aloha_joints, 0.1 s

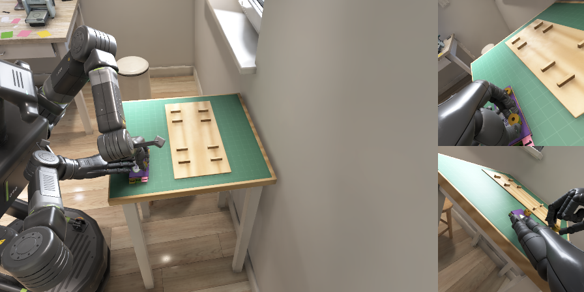R joints 127 12 -92 141 -133 75 -81, 357 100 760, 9 24 -97, 72 65 23, 30, tips 55 104 75, 27 143 97, 5 153 102, -18 145 98, -40 123 85. L joints 164 7 -128 99 129 -100 172, 492 121 831, 12 6 -99, 29 -96 -2, 13, tips 15 -33 123, 23 -60 125, 6 -61 125, -10 -43 56, -22 -41 51. Torso joints 55. Base. Camera 796 -489 1563, -8 71 -70, 98 17 6
[2.862, 0.114, -2.238, 1.730, 2.244, -1.750, 3.010, 0.13, 0.015, -0.033, 0.123, 0.023, -0.060, 0.125, 0.006, -0.061, 0.125, -0.010, -0.043, 0.056, -0.022, -0.041, 0.051, 2.217, 0.217, -1.613, 2.461, -2.322, 1.309, -1.413, 0.31, 0.055, 0.104, 0.075, 0.027, 0.143, 0.097, 0.005, 0.153, 0.102, -0.018, 0.145, 0.098, -0.040, 0.123, 0.085, 0.055, 0.000, 0.000, 0.000]

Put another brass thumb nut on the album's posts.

[2.870, 0.097, -2.271, 1.747, 2.248, -1.711, 3.011, 0.00, 0.017, -0.049, 0.118, 0.022, -0.052, 0.122, 0.006, -0.054, 0.122, -0.010, -0.043, 0.056, -0.021, -0.041, 0.051, 2.211, 0.216, -1.618, 2.440, -2.266, 1.288, -1.433, 0.15, 0.055, 0.104, 0.075, 0.027, 0.143, 0.097, 0.004, 0.140, 0.114, -0.019, 0.137, 0.106, -0.040, 0.123, 0.085, 0.055, 0.000, 0.000, 0.000]
